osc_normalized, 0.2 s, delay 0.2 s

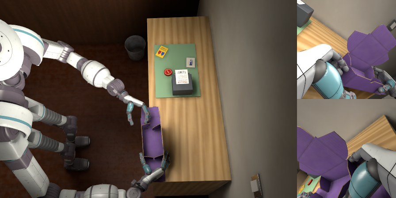R 679 -230 841, -3 97 -22, 100 2 -4, 119, tips 22 -14 151, 31 129 154, 6 123 155. L 594 -31 844, 9 -95 -31, -99 -10 2, 60, tips 21 -18 153, 30 -98 154, 5 -98 154. Base. Camera 687 -597 2393, -2 42 -91, 100 -2 -3

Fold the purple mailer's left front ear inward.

[0.000, 0.000, 0.000, 0.000, 0.000, 0.000, -0.76, 0.000, 0.000, 0.000, 0.000, 0.000, 0.000, 0.000, 0.000, 0.000, -0.015, -0.104, -0.002, -0.004, 0.001, -0.148, -0.02, 0.000, 0.000, 0.000, 0.000, 0.000, 0.000, 0.000, 0.000, 0.000, 0.000, 0.000, 0.000]
